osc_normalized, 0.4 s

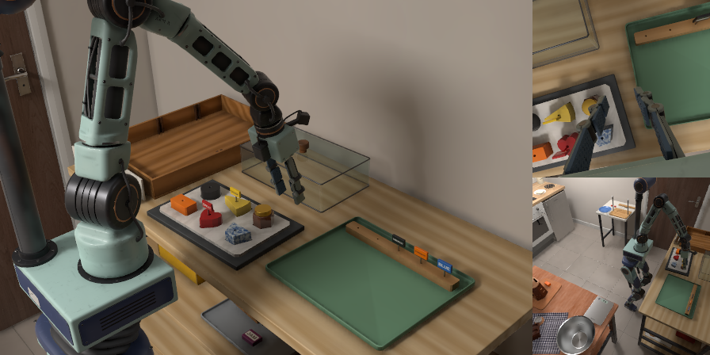R 472 -22 150, 26 1 -97, 3 -100 0, 50. Base. Camera -410 -1037 947, 55 68 -49, 76 -65 -5

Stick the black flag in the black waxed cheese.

[0.298, -0.479, -0.002, 0.007, 0.012, -0.038, 0.27, 0.000, 0.000, 0.000]
